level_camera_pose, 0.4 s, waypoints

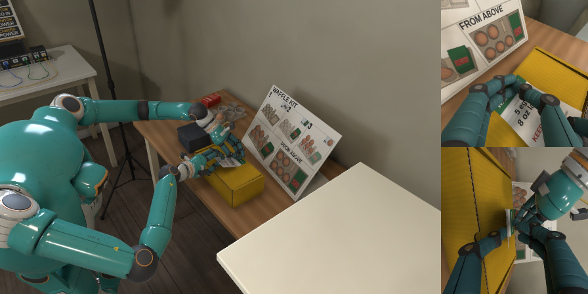R -11 783 904, 67 30 68, 26 -95 17, 16, tips 0 -20 146, 12 13 147, -12 13 146. L 70 801 948, 67 70 -26, -36 0 -93, 0, tips 0 4 145, 12 -6 146, -12 -3 145. Base. Camera 916, 0 62 78, 100 0 0
R497696476567530568526405517016t500500500i500500500m500500500 L518700487567570474464500407000t500500500i500500500m500500500 B500500500

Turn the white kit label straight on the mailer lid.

R496695475567530568526405517005t500501499i500501500m500501500 L517703487566571475464500407000t500498499i500500499m500500501
